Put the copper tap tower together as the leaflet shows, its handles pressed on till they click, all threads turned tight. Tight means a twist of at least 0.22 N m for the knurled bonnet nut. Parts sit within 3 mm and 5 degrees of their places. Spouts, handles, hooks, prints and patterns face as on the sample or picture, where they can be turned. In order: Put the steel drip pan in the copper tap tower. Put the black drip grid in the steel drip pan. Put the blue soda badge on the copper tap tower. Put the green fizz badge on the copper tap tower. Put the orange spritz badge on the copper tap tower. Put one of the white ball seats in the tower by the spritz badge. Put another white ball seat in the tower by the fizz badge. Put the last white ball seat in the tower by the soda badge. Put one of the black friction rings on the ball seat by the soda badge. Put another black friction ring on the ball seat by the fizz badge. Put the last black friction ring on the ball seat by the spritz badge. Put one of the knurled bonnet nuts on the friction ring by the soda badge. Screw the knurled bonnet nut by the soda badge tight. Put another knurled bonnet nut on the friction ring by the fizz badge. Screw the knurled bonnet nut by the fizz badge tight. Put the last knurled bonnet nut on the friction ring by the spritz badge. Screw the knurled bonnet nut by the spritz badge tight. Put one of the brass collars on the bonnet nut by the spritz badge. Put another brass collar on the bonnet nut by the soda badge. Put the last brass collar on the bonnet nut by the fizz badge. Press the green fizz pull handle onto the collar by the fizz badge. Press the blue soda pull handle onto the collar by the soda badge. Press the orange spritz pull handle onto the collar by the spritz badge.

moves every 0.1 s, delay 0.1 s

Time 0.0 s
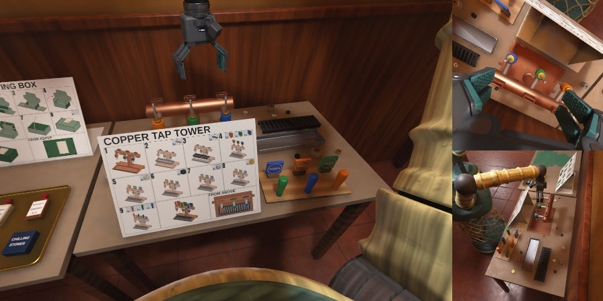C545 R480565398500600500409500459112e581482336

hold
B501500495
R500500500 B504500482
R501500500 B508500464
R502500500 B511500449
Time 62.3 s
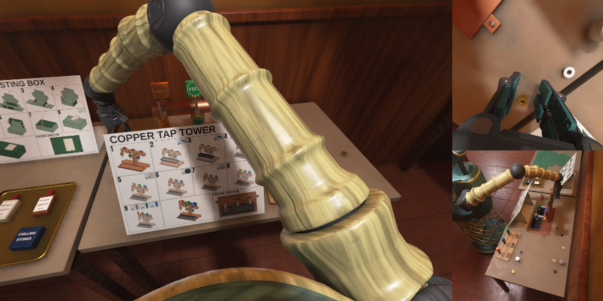C545 R391640407500600500424500435037e480523351

hold
hold
R499499497499503500500
R499498494497507501500
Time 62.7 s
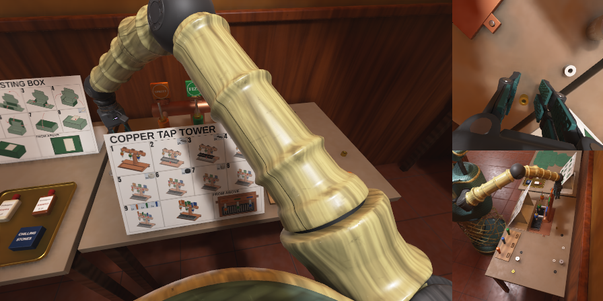C545 R391640407500600499423499437037e480523351

R498496490494511501500e505501504
R498495486492514501500e505501504
R497495486492515500500e504500502
R497495485492516500500
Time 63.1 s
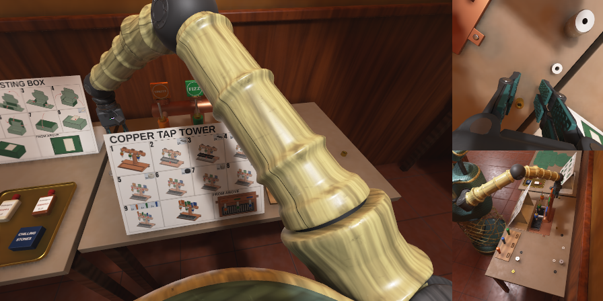C545 R390638401498599489412493453037e482523352

R496495484491516499500
R496496484490516499500
R496496484491516498500
R496496485491515498500
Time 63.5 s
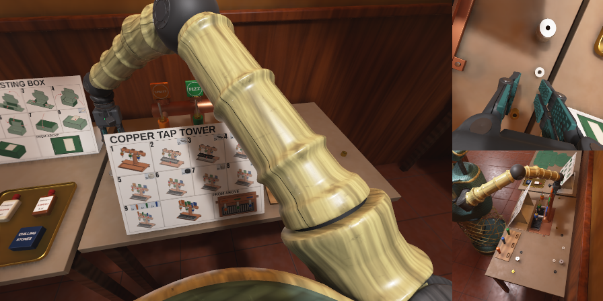C545 R389637395496597477403491477037e482523352

R495497485491515498500
R496498485491515497500
R496499485490515496500
R495500485491514496500
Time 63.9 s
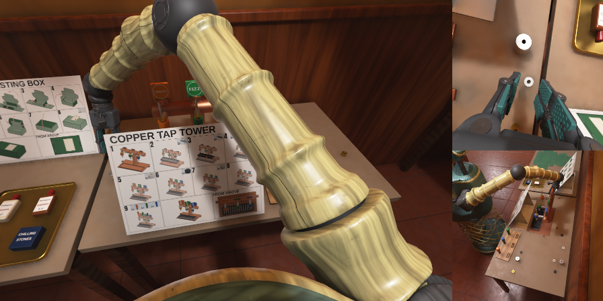C545 R387636388494593465400494501037e481524352

R496503487492512497500
R497505490494510497500
R498507494496506498500
R499509497498503499500
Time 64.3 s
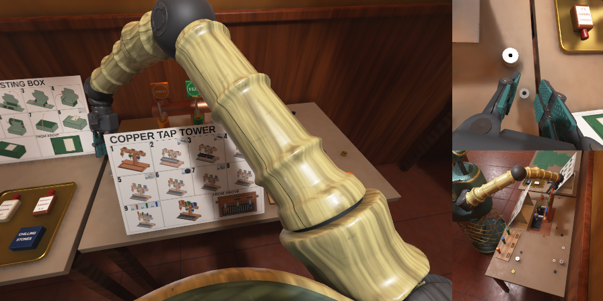C545 R386638384492590457401499516037e480527353

R500507499
hold
hold
R500506500
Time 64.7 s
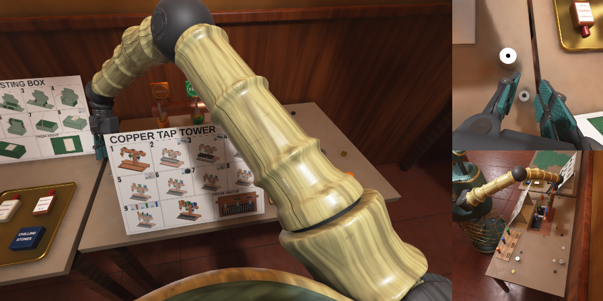C545 R386639383492590457401500517037e480528353

R500512500
R500514500
R500511500
R500507500
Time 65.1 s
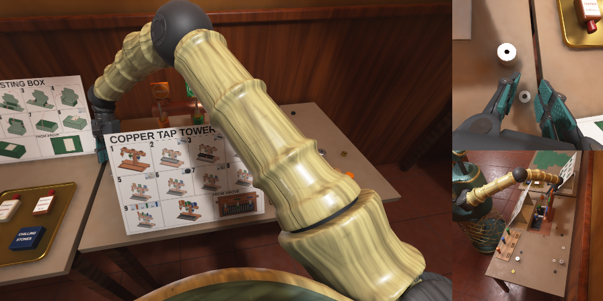C545 R386645383492590457401500517037e479531354

hold
hold
R500499499500500500463
hold
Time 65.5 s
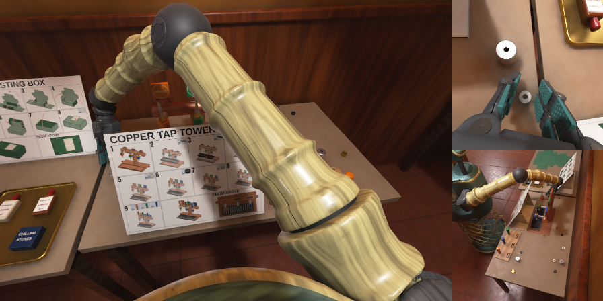C545 R385645383492590457401500517036e479531354

R500500500
hold
hold
hold
R501489500
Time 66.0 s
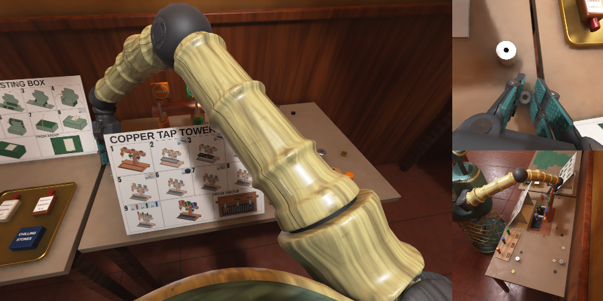C545 R385645383492590457401500517021e479531354

R502476500
R509462500e515475497
R517454500
R524452501500500501500
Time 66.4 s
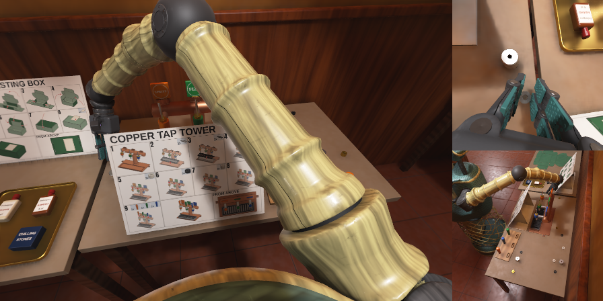C545 R388634384492590457402499517021e485521352

R529453501
R532455501
R533455501499499500500
R533456501
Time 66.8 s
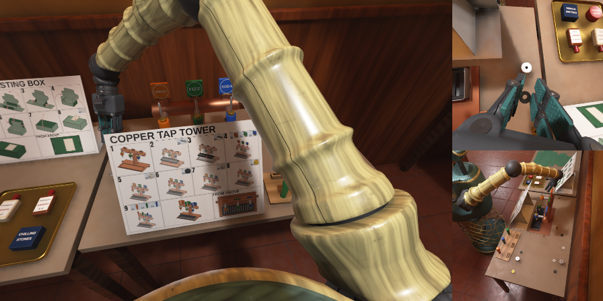C545 R401614384491590458402498517021e498504349

R533456500e534471492
R534456500e535472491
R536457501e534473489
R537458501e533474488
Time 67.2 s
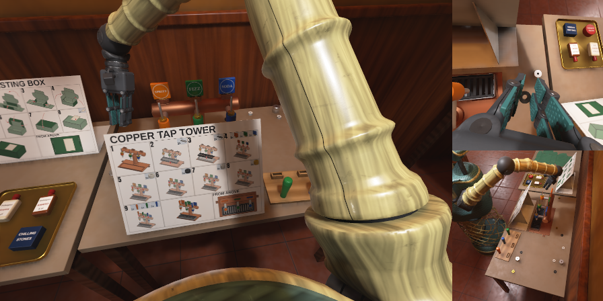C545 R416594385491590457401498517021e513491345

R538460500e534476488
R540464500e535478488
R542469500500500498500e535481488
R539478500e531486490
